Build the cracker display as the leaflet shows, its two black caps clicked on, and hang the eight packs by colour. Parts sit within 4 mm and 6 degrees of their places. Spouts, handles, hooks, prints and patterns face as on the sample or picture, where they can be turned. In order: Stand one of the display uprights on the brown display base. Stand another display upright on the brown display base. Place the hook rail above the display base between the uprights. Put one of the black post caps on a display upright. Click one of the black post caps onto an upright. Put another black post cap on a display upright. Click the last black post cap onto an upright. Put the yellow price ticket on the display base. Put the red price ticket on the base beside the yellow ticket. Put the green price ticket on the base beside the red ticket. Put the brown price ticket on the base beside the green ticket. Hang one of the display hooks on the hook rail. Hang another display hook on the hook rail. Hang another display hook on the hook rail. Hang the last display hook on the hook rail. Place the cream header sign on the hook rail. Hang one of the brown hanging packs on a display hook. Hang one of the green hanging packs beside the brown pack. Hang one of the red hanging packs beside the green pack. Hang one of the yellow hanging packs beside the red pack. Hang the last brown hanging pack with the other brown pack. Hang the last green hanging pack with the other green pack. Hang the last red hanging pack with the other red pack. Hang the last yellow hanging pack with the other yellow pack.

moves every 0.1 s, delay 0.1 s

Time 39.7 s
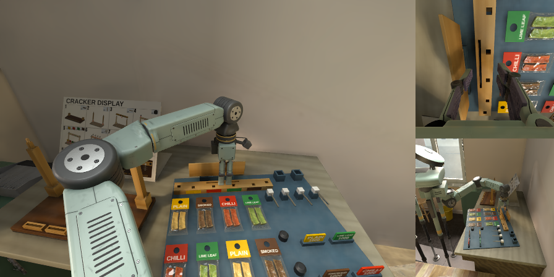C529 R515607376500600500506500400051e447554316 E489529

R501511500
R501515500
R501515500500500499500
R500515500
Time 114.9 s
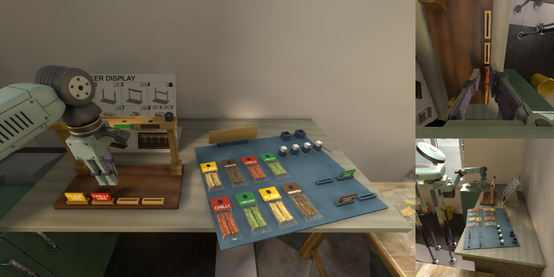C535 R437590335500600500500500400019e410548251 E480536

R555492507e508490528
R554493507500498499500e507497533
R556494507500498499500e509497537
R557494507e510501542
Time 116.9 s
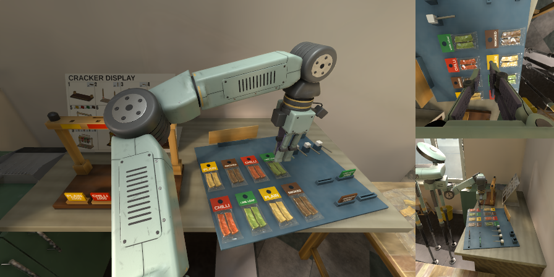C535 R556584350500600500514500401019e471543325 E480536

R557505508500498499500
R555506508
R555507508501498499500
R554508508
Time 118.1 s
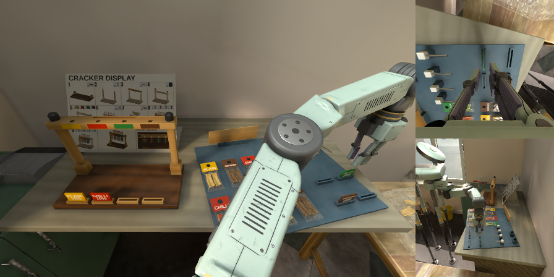C535 R619596358499600500521500402019e540554320 E480536

R501516501
R500508501
hold
R499500501
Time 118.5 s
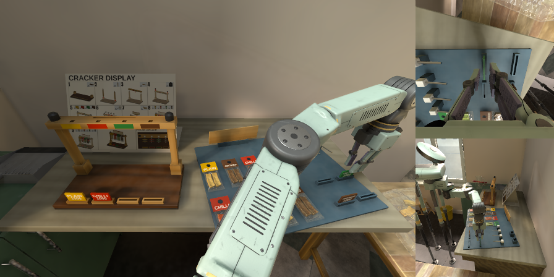C535 R621603358500600501521501402019e539557321 E480536

hold
hold
hold
R500504500e498497500
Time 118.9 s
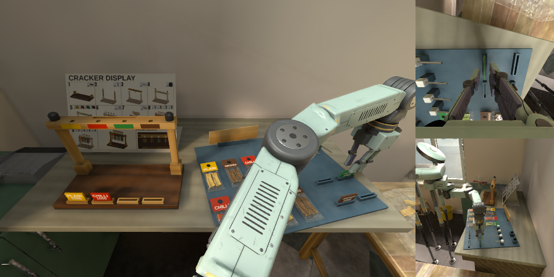C535 R620604359500600501521501402019e539557321 E480536

R500510501500500499500e497500503
R500515502
R500518501
R501516500
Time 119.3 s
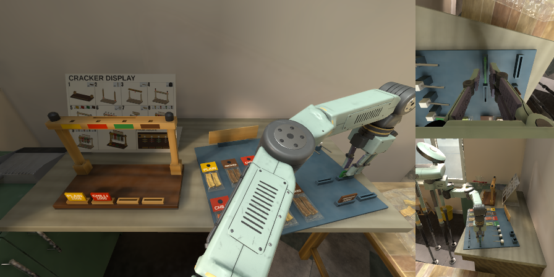C535 R620608359501600501521500402019e538558322 E480536

R500511500
R500505500
hold
hold
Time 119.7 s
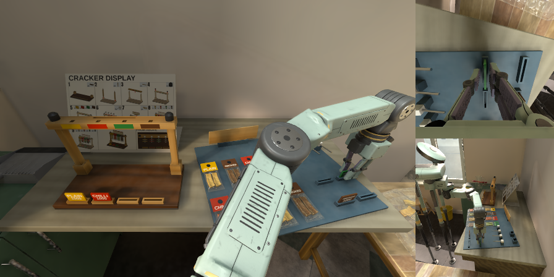C535 R621612359501600501521500402019e537560323 E480536

R500499500499500500481
hold
R500500500500500500500
hold
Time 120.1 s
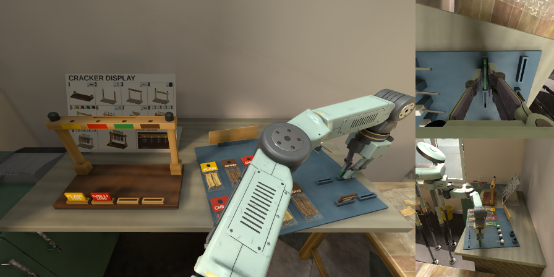C535 R621612359501600500521500402008e537560323 E480536

hold
hold
hold
hold
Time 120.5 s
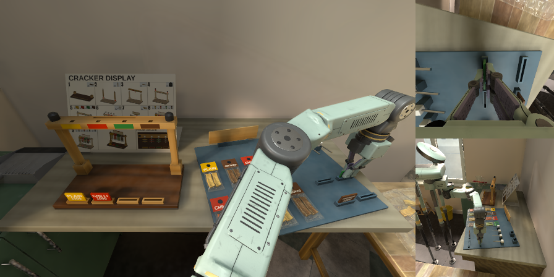C535 R621612359501600500521500402004e537560323 E480536

hold
hold
R500493501
R499484501
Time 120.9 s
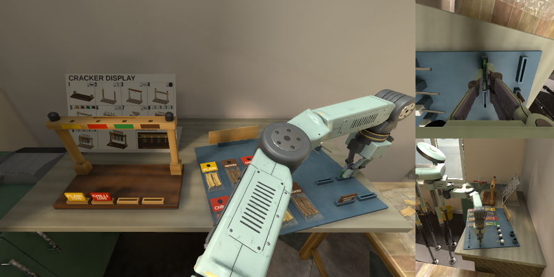C535 R621612359501600500521500402004e537560323 E480536

R497474500
R494468498
R485469497
R473472496500501500500
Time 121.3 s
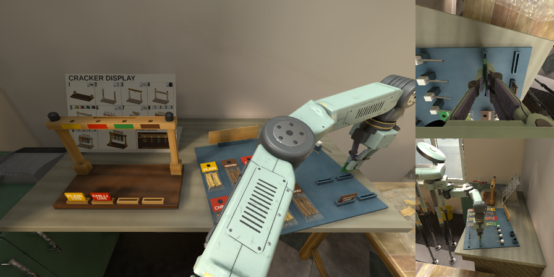C535 R619603359501600500521500402004e537556322 E480536

R459479495
R451486493499502500500
R447489492
R445490492499502501500
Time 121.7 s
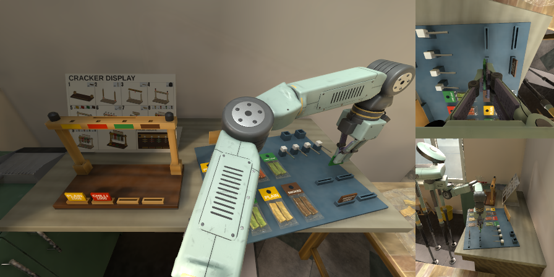C535 R601593356502600501519501402004e519548327 E480536

R444490492499502501500
R444491492
R445492492499502501500e448504502
R445493492e448509500
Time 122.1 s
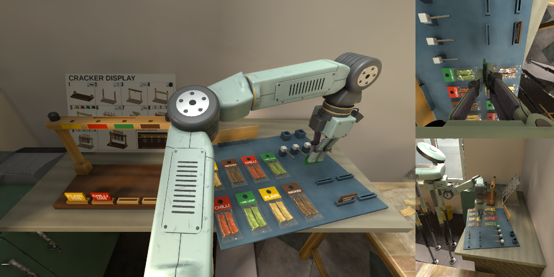C535 R578588353501600501517501401004e494543329 E480536

R444495492499502501500
R444496492499502501500
R445496492499502500500
R444497492499502500500
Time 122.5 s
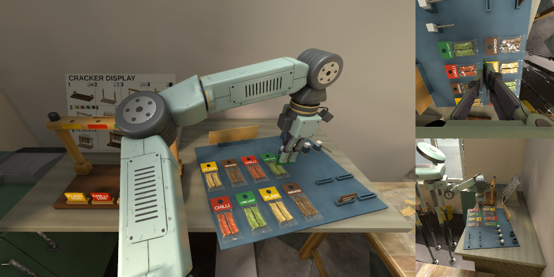C535 R558586350501600501514501401004e472545327 E480536

R444499492499502500500
R444499492499502501500
R443499492499502501500e454504473
R444499492499502501500e456504470
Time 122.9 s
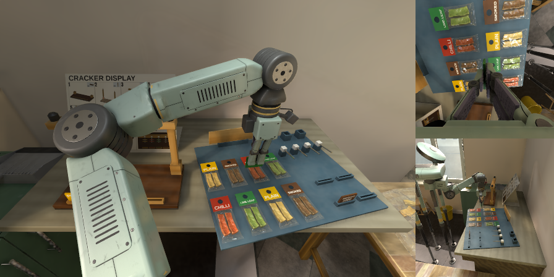C535 R531585346501600501510501401004e450547318 E480536

R444499492499502500500
R444500492499502500500
R444501493499502500500e463508464
R446502493499502501500e467504461
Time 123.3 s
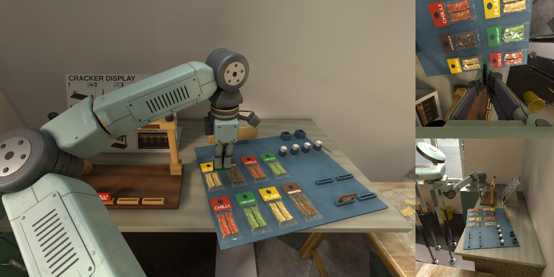C535 R508585343502600500508500400004e432551305 E480536

R445503492500502501500e470497454
R444504492500502501500e472502454
R444504492500502500500e476501453
R446506492e480501454
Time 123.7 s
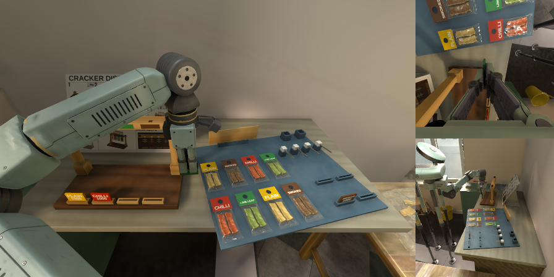C535 R484587340501600500505500400004e418552286 E480536

R444507492500502501500e484497452
R445507492500502501500e488498455
R445507492e490505462
R448509493500502500500e492506465
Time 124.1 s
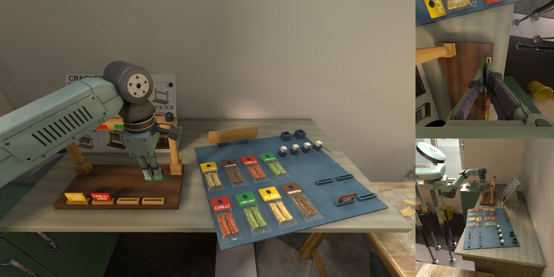C535 R461589336501600500502500400004e411552266 E480536

R454514494e496500468
R463519495500501501500e497503476
R477523497
R488526498
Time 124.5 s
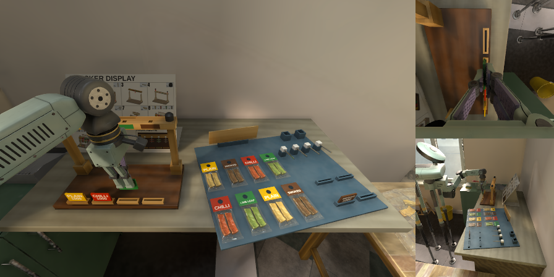C535 R442596334501600500500500400004e408554253 E480536

R495522499
R499515500
R500508500
hold
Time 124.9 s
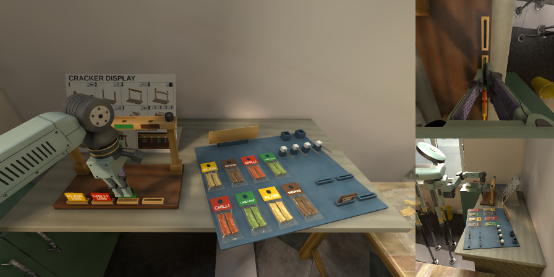C535 R440604333501600500500500400004e407559251 E480536

hold
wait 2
R500503500500501500500
R499506499500502500500
R499508499
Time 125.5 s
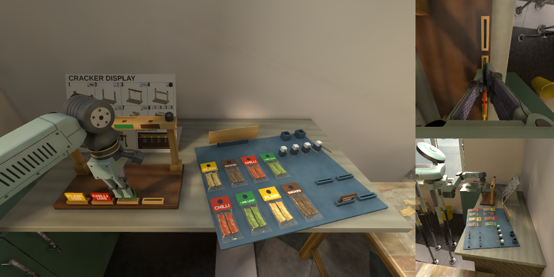C535 R440605333501600500500500400004e406560251 E480536

R500508500
R500507500
R500505500
hold
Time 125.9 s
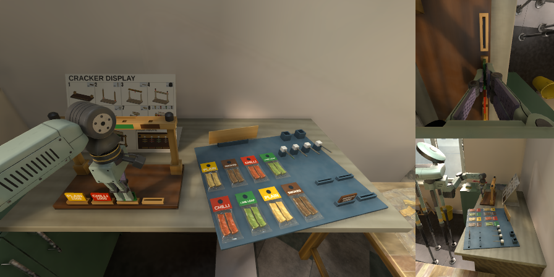C535 R440608333501600500498500400004e406561250 E480536

R500501500
hold
hold
R500500500500500500513
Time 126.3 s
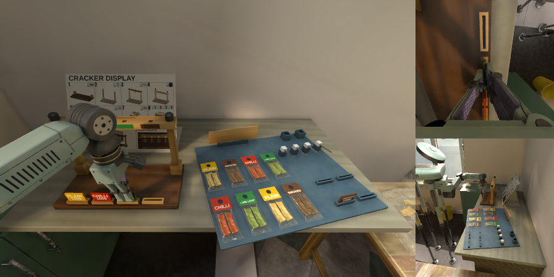C535 R440609333501600500498500400004e406562250 E480536

hold
hold
hold
hold
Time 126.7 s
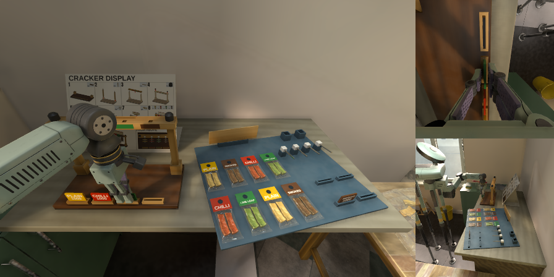C535 R440609333501600500498500400017e406562250 E480536

hold
R500499500
R500496500
R500492500
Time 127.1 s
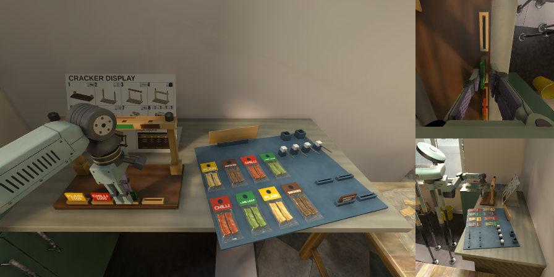C535 R440609333501600500498500400019e406562250 E480536

R500491500
R500492500
R500495500
hold
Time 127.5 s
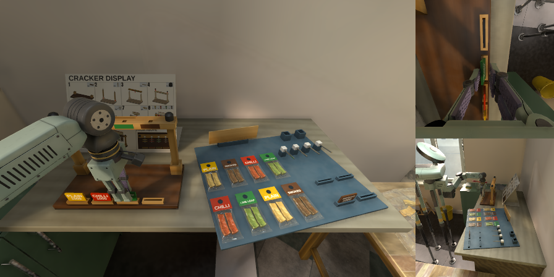C535 R440605333501600500498500400019e406560251 E480536

hold
hold
R500500498
R500500496
R500500496
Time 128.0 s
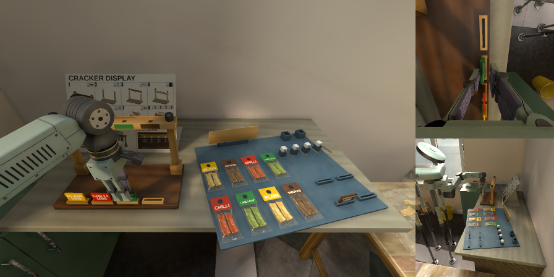C535 R440605333501600500498500400019e406560250 E480536

R500500497
R500500498
R500500498
hold
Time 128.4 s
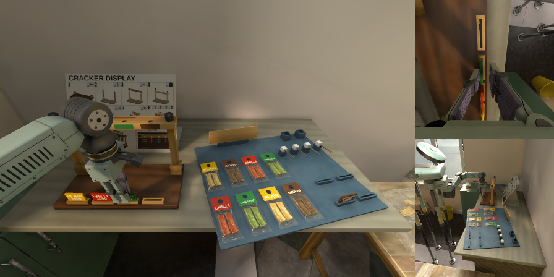C535 R440605331501600500498500400019e406560249 E480536

hold
hold
R500494505
R501487509
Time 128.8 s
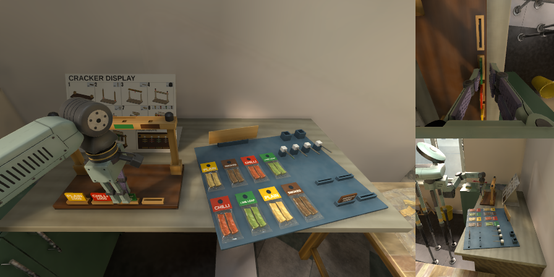C535 R440605331501600500498500400019e406560249 E480536

R505479514
R510475517
R522475516500499501500
R535479512
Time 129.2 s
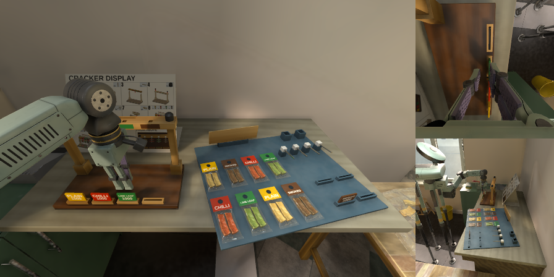C535 R443596337501600500499500400019e408555255 E480536

R546484507500498500500
R553488504500498500500
R555490502500498500500
R556491502500498499500
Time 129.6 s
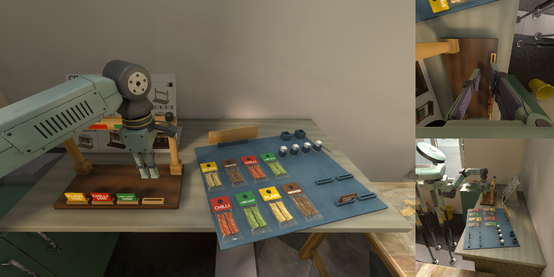C535 R463589340500600500501500400019e413547266 E480536

R556491501500498499500e516489533
R555492501500498500500e517495538
R556494500500498499500e519501542
R557495500500498499500e522502543
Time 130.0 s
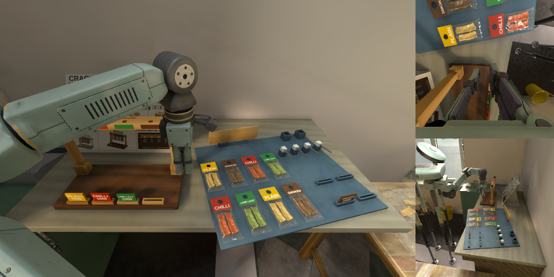C535 R487586341500600500505500400019e420542280 E480536

R556495499500497499500e527497540
R557495499e531500543
R556497498500498500500e533498539
R556499497500497500500e536500538
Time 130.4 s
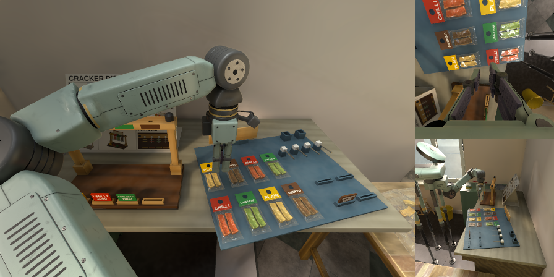C535 R511584340500600499508499400019e431542298 E480536

R557499496e540502537
R556500497500498499500e541501533
R556501497500497499500e544505533
R556502496e547504529
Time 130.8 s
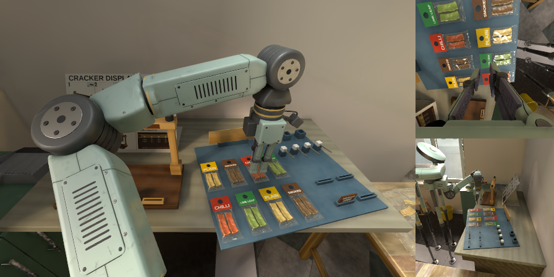C535 R535583339499600499512499401019e448541314 E480536

R557504496500498499500e549500523
R557504497501498499500e550497518
R556505497501498499500e552508520
R557507496501498500500e554511518
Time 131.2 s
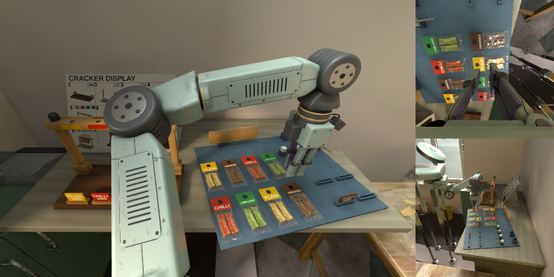C535 R560585337500600500515500401019e469542324 E480536

R556509496500498500500
R556509496500498499500
R556509497500498499500
R555510497501498499500
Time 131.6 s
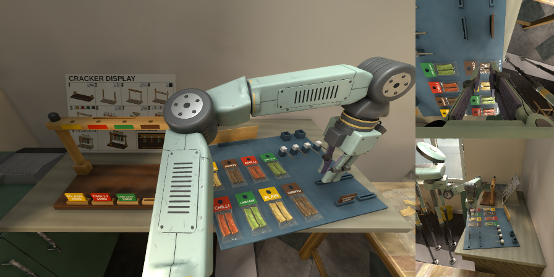C535 R583588335499600499518499402019e493545330 E480536

R549514497501498499500
R538519498
R525524500
R514527501
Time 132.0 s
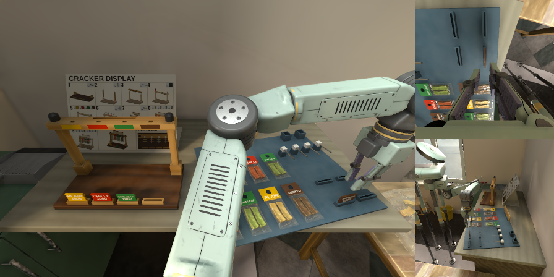C535 R603595333499600499520500402019e513547329 E480536

R504523501
R500515500
R499508501500499500500
hold
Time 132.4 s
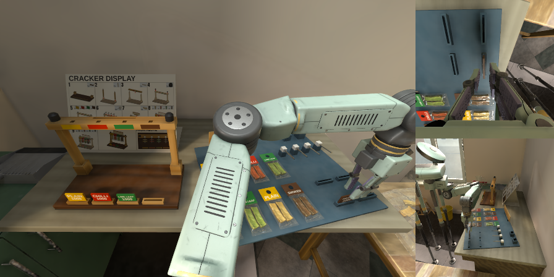C535 R605603334500600500520500402019e515552330 E480536

hold
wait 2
R501504500
R501510501500500499500
R501516501
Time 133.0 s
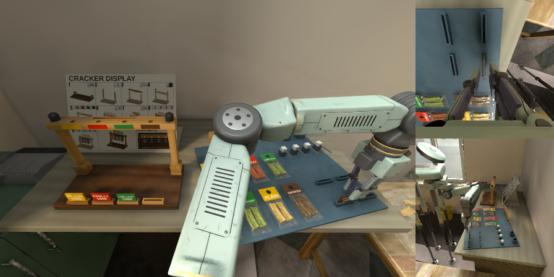C535 R605605334500600500521500402019e515552330 E480536

R501518501501499499500
R501516500
R500511500
R499505500
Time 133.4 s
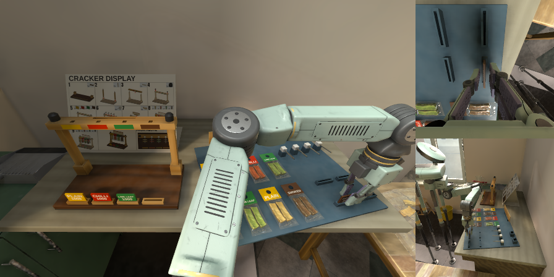C535 R605612334501600501522500402019e515555331 E480536

hold
hold
R501500500500500500481
hold
R500500500
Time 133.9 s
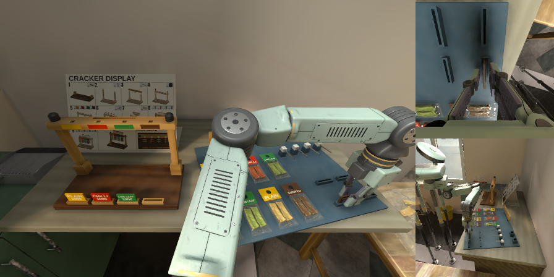C535 R605612334501600501522500402019e514556331 E480536

hold
hold
hold
hold
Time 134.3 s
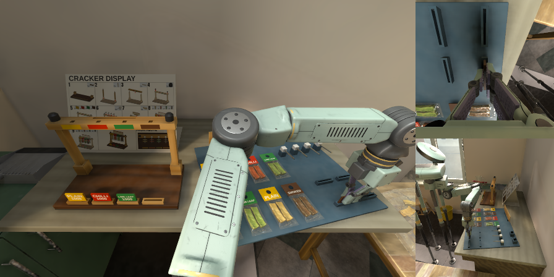C535 R605612334501600501522500402004e514556331 E480536

hold
hold
hold
R500492500
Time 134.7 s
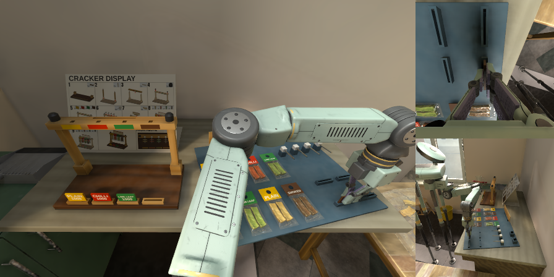C535 R605612334501600501522500402004e514556331 E480536

R500484500
R498475500
R493470500
R483469500500501500500
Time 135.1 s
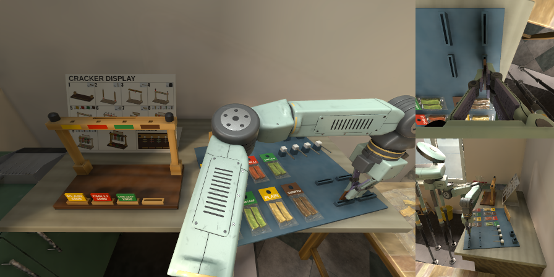C535 R605605334501600501522500402004e514553330 E480536

R472472500
R460478500500502501500
R450484499499502501500
R446488500499502501500
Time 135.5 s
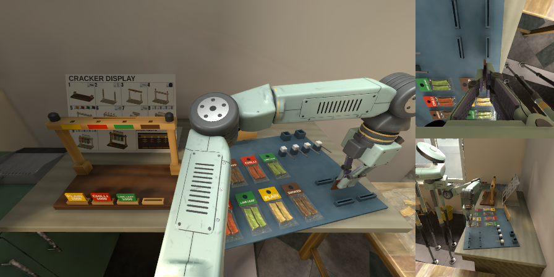C535 R591594334501600501519501402004e504547330 E480536

R445489500499502501500
R446490500499503501500
R445491499
R443492500500502501500e448506490
